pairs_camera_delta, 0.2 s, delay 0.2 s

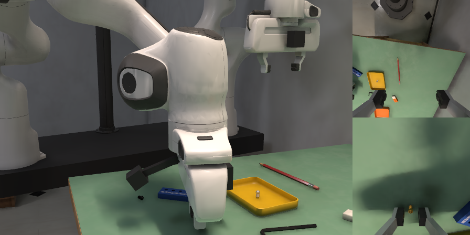R 33 153 606, 1 98 21, -12 -20 97, 22. L 245 -119 898, 0 98 21, 88 -10 47, 80. Camera 294, 0 -98 -21

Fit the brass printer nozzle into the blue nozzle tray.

R: position x=+0 y=+0 z=+0 grip=-22 | L: position x=+0 y=+0 z=+0
